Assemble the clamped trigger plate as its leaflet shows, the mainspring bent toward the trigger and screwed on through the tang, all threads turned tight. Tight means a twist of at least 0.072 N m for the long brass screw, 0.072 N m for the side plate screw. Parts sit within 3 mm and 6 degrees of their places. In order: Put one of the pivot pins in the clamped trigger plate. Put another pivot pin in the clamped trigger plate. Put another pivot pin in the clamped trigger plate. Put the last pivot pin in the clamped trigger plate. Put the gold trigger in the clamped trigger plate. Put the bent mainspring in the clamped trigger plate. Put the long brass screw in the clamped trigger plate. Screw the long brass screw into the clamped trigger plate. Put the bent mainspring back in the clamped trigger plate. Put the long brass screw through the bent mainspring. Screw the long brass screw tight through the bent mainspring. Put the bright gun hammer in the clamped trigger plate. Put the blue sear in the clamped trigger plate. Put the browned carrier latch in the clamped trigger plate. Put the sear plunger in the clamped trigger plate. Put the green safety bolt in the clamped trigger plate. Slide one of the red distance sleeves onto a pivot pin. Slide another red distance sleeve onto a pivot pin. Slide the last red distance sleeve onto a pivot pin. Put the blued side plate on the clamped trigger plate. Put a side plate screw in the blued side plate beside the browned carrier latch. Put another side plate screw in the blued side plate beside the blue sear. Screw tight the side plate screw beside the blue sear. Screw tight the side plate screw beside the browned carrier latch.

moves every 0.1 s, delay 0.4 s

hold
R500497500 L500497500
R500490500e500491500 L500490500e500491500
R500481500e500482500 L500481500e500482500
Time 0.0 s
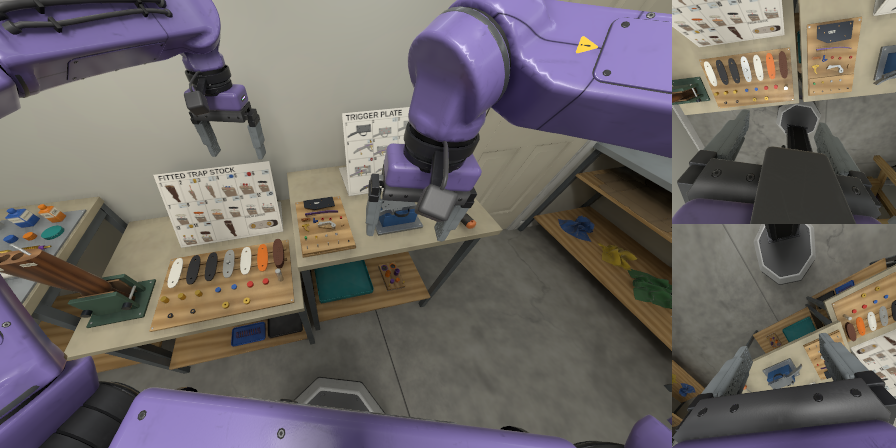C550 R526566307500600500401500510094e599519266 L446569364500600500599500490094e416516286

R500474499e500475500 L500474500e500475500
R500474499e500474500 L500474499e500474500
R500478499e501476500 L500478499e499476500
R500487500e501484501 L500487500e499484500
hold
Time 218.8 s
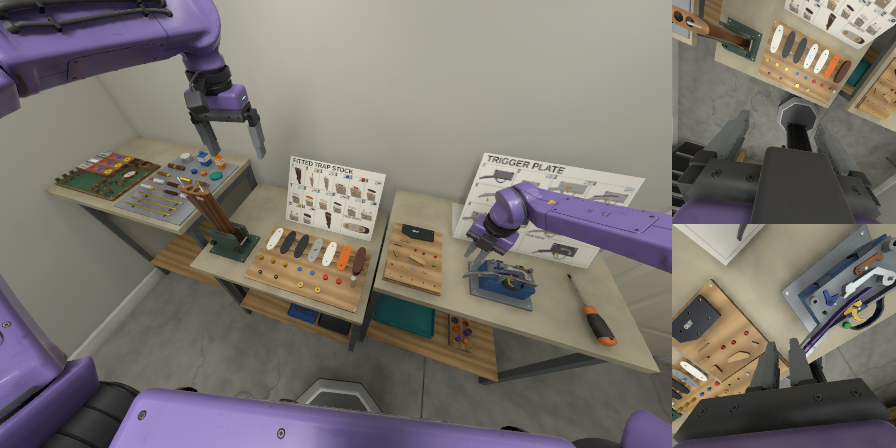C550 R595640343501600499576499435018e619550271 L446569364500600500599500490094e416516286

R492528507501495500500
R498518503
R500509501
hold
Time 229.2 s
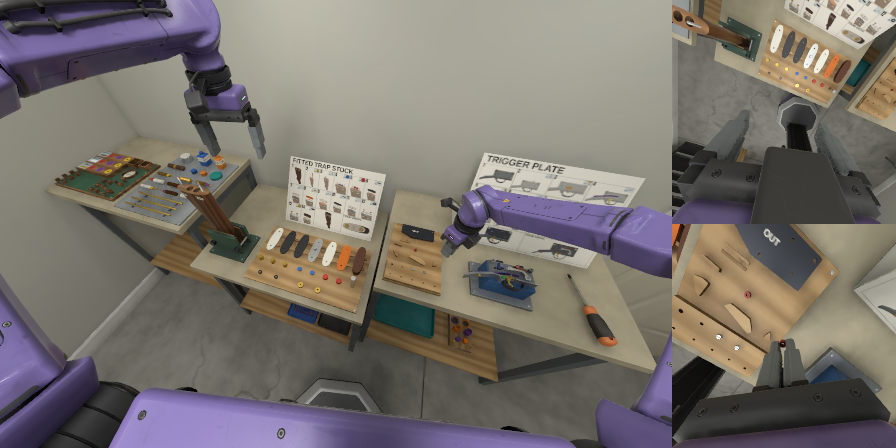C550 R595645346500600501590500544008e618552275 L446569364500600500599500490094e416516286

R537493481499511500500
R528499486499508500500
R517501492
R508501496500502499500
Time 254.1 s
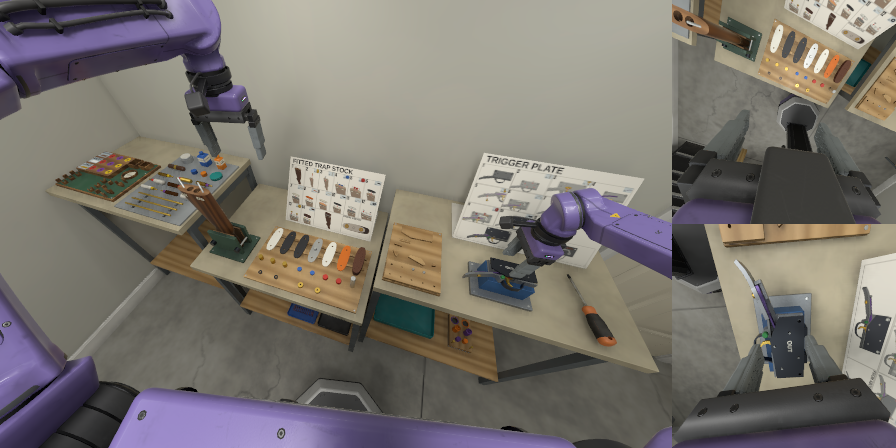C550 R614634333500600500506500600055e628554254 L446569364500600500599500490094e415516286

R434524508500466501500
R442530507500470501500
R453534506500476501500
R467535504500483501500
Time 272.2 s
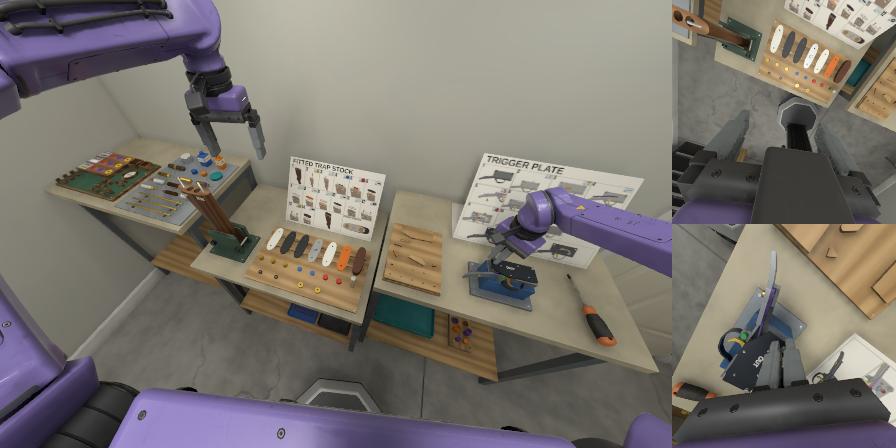C550 R617641340500600500470500595008e625554263 L446569364500600500599500490094e416516286

R500501500500572500500
R500501500500572500500
R500501500500572500500
R500501500500572500500
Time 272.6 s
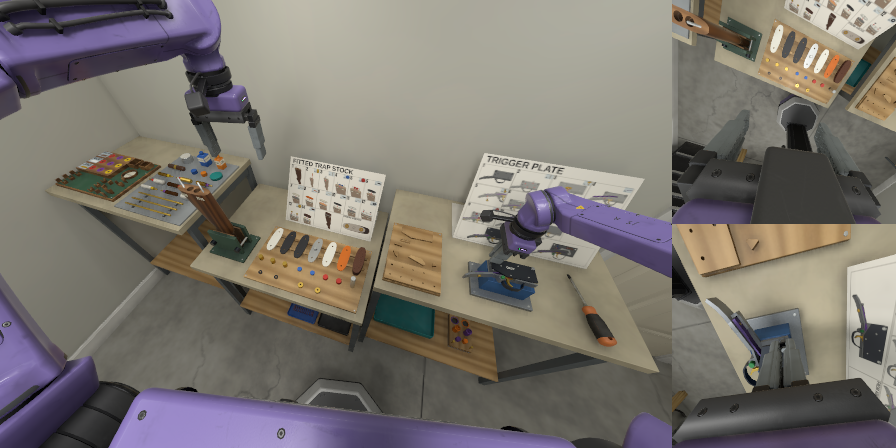C550 R617641340500600500563500578008e625554263 L446569364500600500599500490094e416516286

R500501500500572500500e499498500
R500501500500572500500
R500501500500572500500
R500501499500572500500
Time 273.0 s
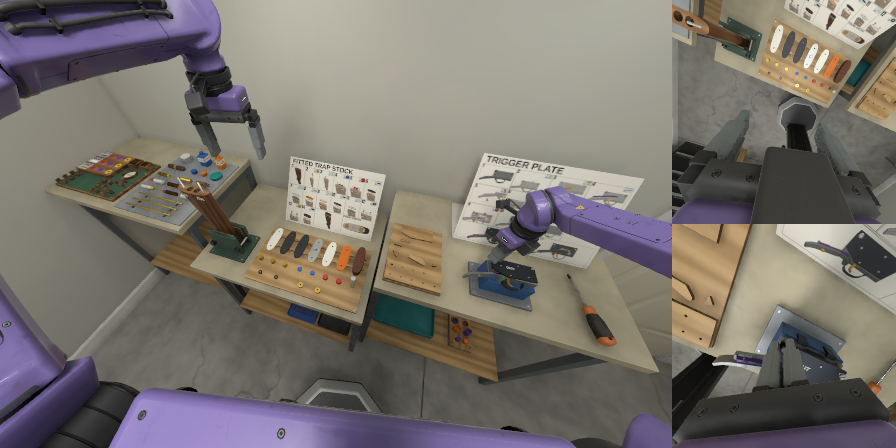C550 R617641340500600500600500503008e625555263 L446569364500600500599500490094e416516286

R500501499500572500500
R500501499500572500500
R500501499500572500500
R500501499500572500500
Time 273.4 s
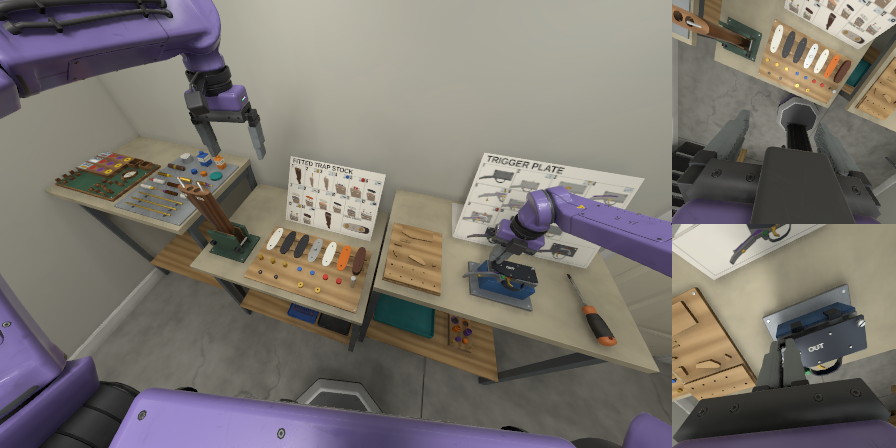C550 R617641340500600500574500433008e625554263 L446569364500600500599500490094e416516286

R500501499500572500500
R500501499500572500500
R499501500499572500500
R499501500499572500500
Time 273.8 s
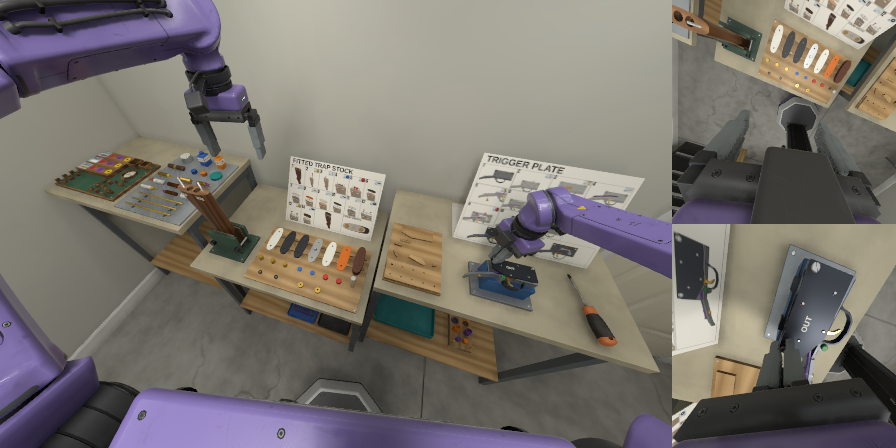C550 R617641340500600500486500401008e626555262 L446569364500600500599500490094e416516286

R499501500500568500500
R499501500500548500500
hold
R500501500500508501500
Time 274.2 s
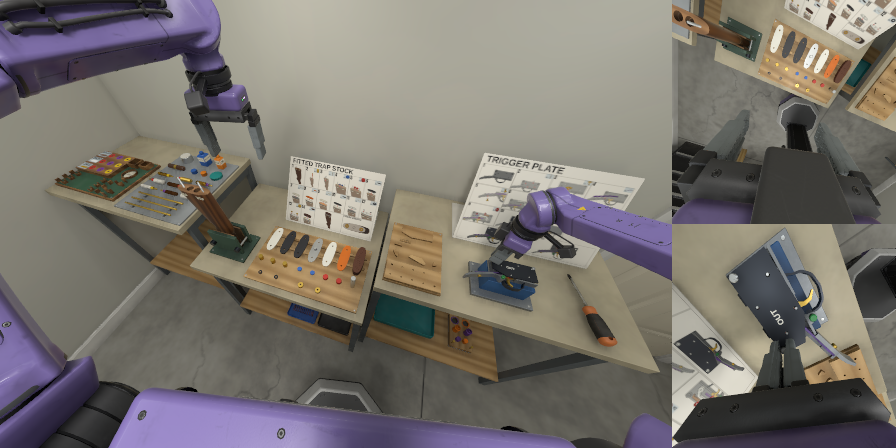C550 R617641340500600500421500438008e626555262 L446569364500600500599500490094e416516286

hold
hold
R500500500500499500510
R500499500500495500506
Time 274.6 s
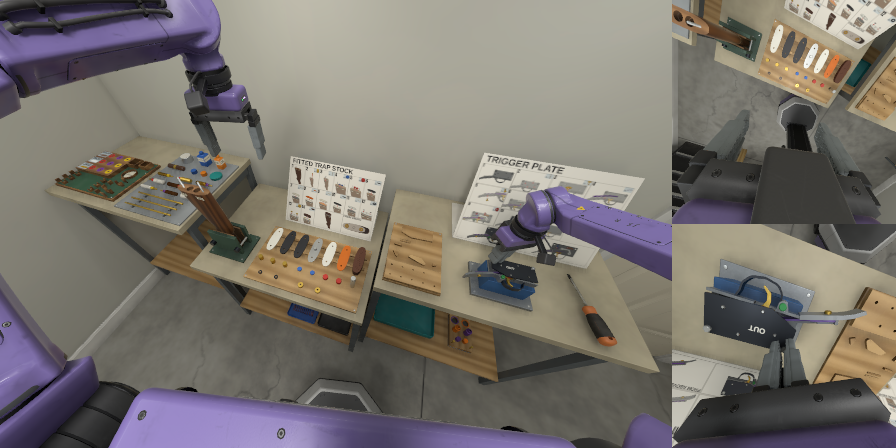C550 R617641340501600500401500486008e626556262 L446569364500600500599500490094e416516286

R500498501500475500500
R500498501500453500500
R500499501500436500500
R500499500500430500500
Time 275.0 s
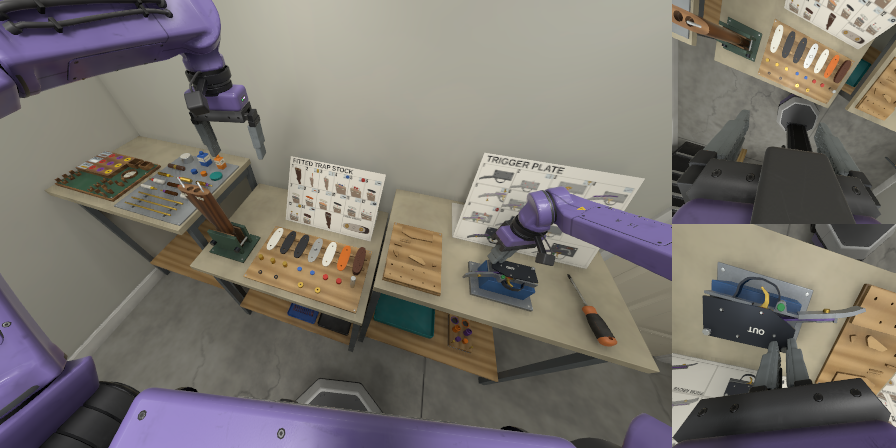C550 R617641339500600500401500486017e626556262 L446569364500600500599500490094e416516286

R500500500500428500500
R500500500500428500500
R500500500500428500500
R500499500500428500500
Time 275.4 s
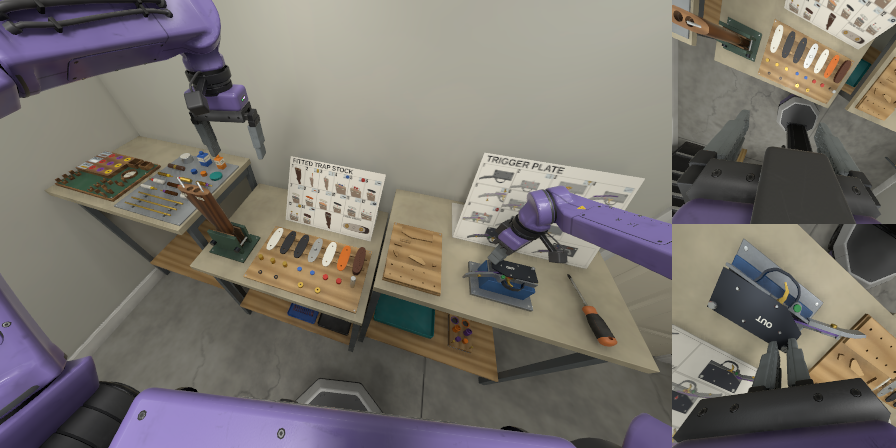C550 R617641340500600500423500437014e626555262 L446569364500600500599500490094e416516286

R500499500500428500500
R499500500500428500500
R500500500500428500500
R500500500500428500500
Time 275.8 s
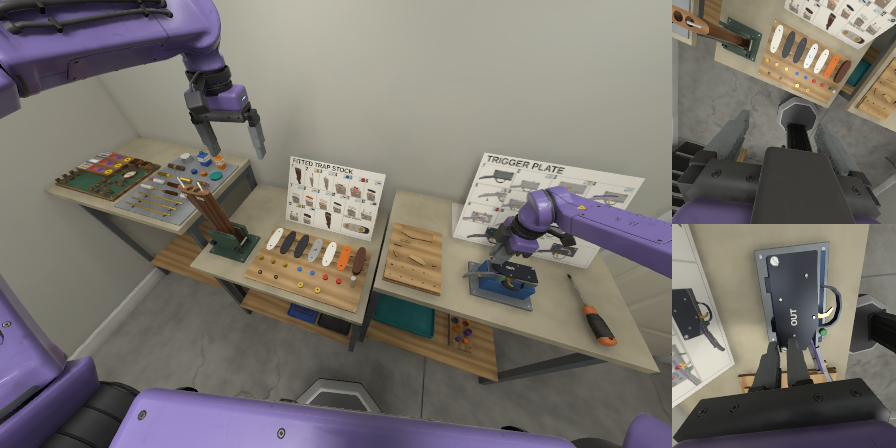C550 R617641340500600500509500400014e625555262 L446569364500600500599500490094e416516286

R500500500500428501500
R500500499500428501500
R500500499500428500500
R500500500500428500500
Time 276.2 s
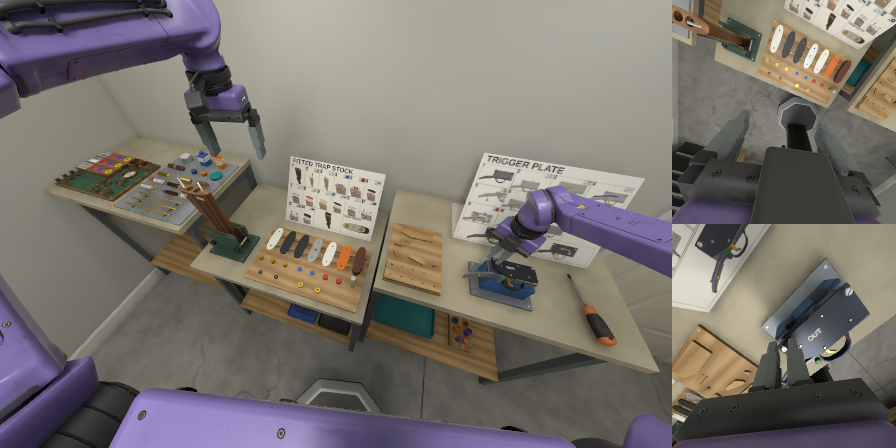C550 R617641340500600500582500443014e625554262 L446569364500600500599500490094e416516286

R500500500500428500500
R500500500500428500500
R500500500500428501500
R500499500500428501500
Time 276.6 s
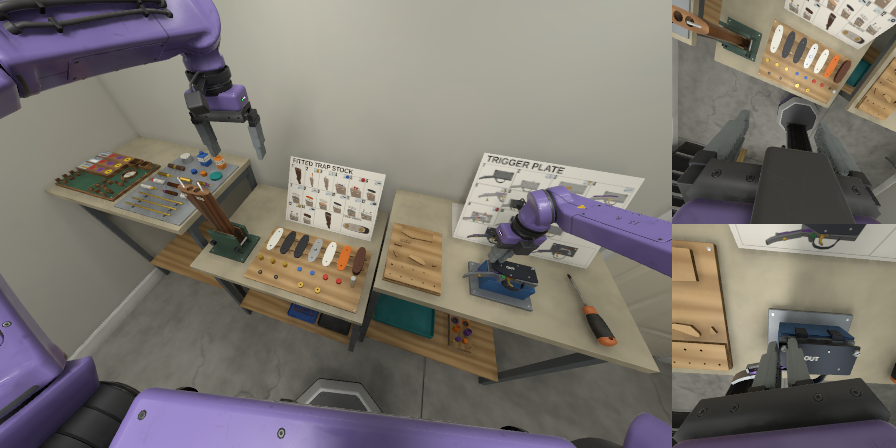C550 R617641340500600500597500526014e625554262 L446569364500600500599500490094e416516286

R500499500500428500500
R500500500500428500500
R500500500500428500500
R500500500500428500500
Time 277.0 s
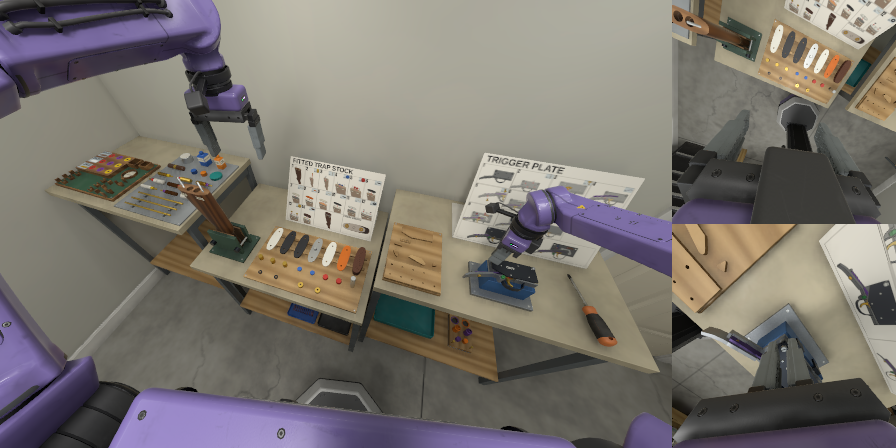C550 R617641340500600500552500585014e625554263 L446569364500600500599500490094e416516286

R500501500500428500500
R500502500500432500486
R500502499500452500500
R500502500500475500500
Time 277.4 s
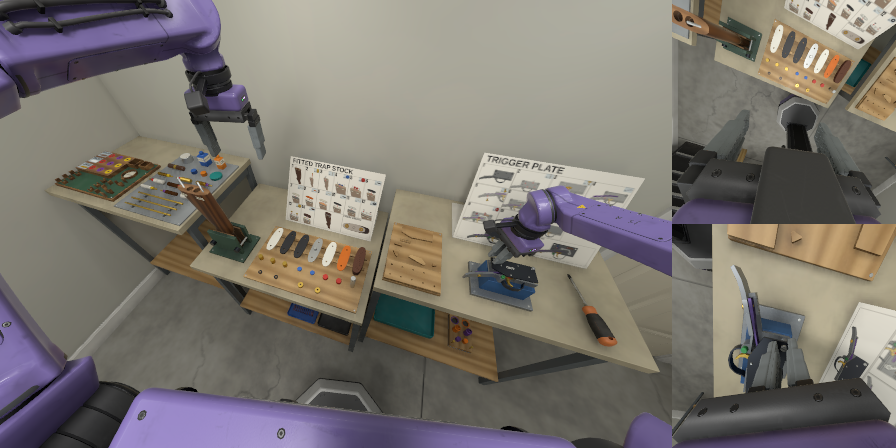C550 R617641340500600500458500591014e625554263 L446569364500600500599500490094e416516286

hold
R500502500499503500500
R500502500499524500500
R500502500500548500500
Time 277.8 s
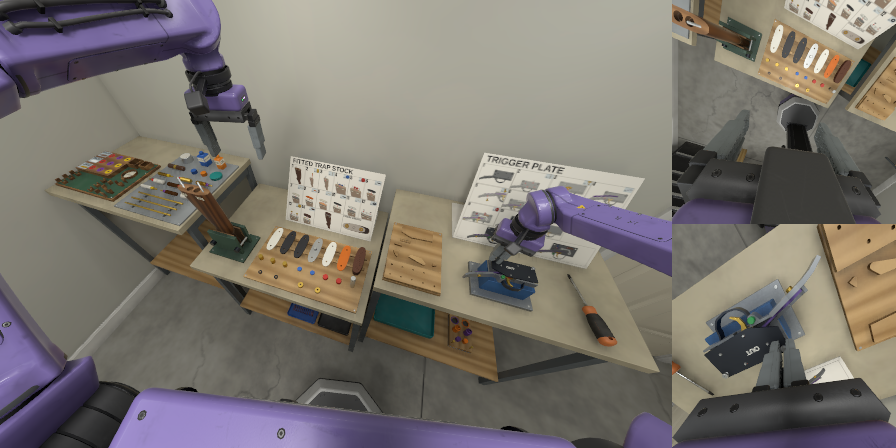C550 R617641340500600500413500549008e625554263 L446569364500600500599500490094e416516286

R500502500500565500500
R500502500500571500500
R500502500500573500500
R500502500500573500500
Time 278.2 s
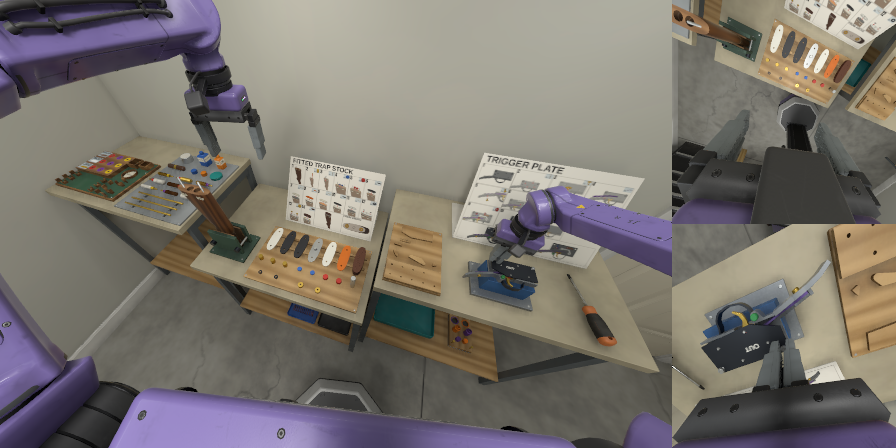C550 R617641340500600500420500560008e625554263 L446569364500600500599500490094e416516286

R500502500500574500500
R500502500500573500500
R500502500500573500500
R500502500500573500500
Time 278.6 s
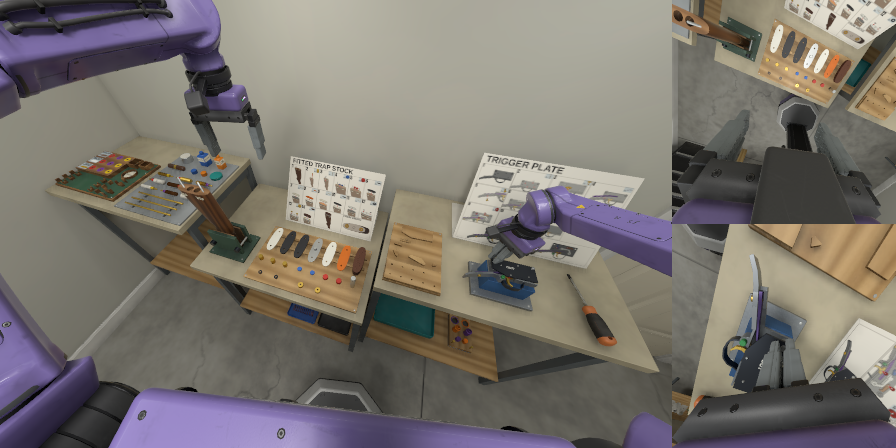C550 R617641340500600500501500600008e625554263 L446569364500600500599500490094e416516286

R500502500500574500500e500499499
R500502500500574500500
R500502500500574500500
R500502500500573500500
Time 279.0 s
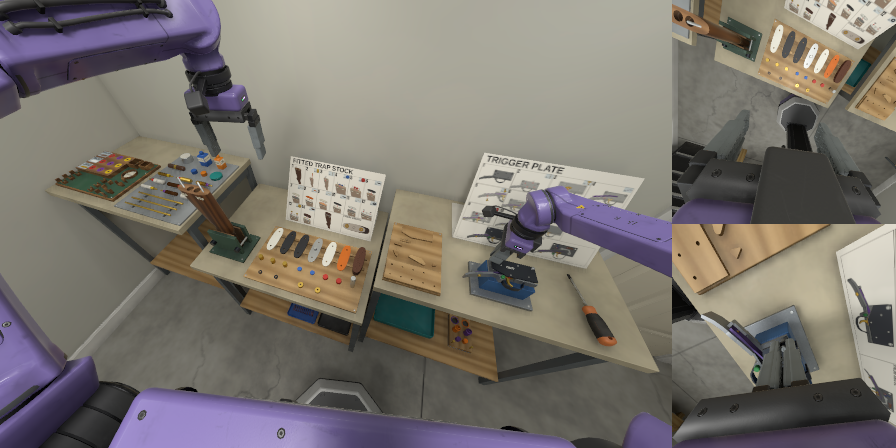C550 R617641340500600500577500564008e625555263 L446569364500600500599500490094e416516286

R500502500500573500500
R500502500500573500500
R500502500500574500500
R500502500500574500500
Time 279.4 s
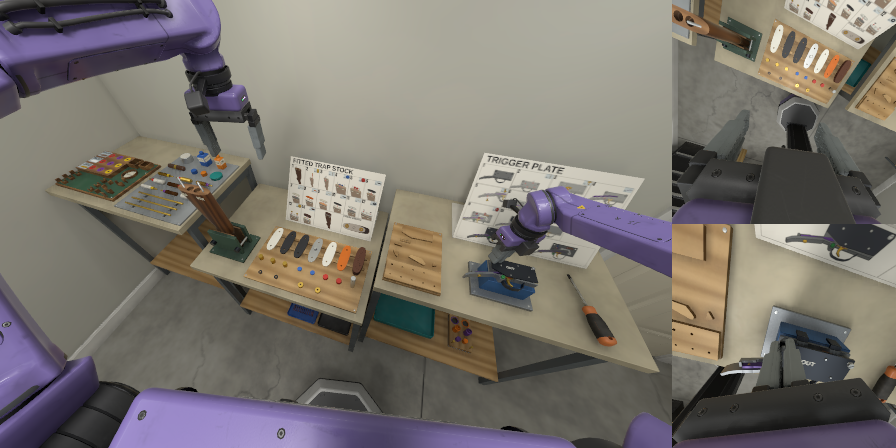C550 R617641340500600500598500482008e625554263 L446569364500600500599500490094e416516286

R500502500500573500500
R500502500499573500500
R500502500499573500500
R500502500499574500500
